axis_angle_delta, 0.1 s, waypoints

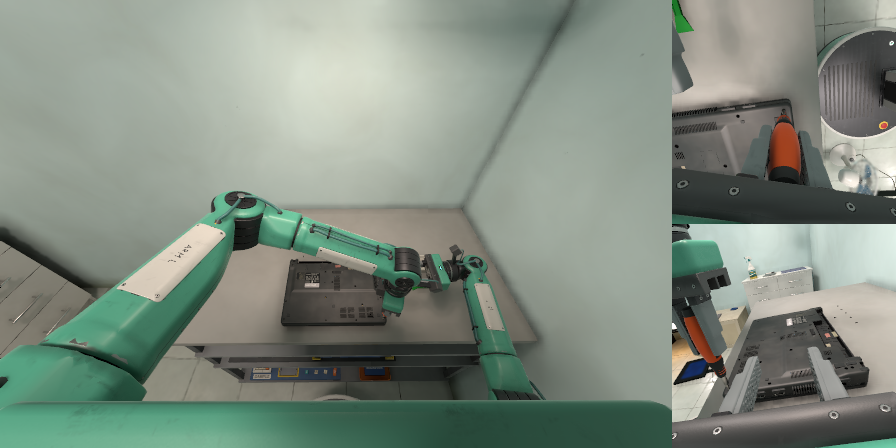R 525 -229 119, -1 99 -12, 100 1 0, 50. L 416 -155 119, 0 0 -100, -95 31 0, 26. Base. Head 0 46. Camera 135 -2 759, 69 0 -72, 0 -100 0

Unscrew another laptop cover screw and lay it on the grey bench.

right position: 0.1 0.0 0.0
left position: 0.0 0.0 -0.3; rotation: -0.95 0.07 -0.30 0.4; gripper: 0.0
base: 0.0 0.0 0.0
head: 0.6 0.0
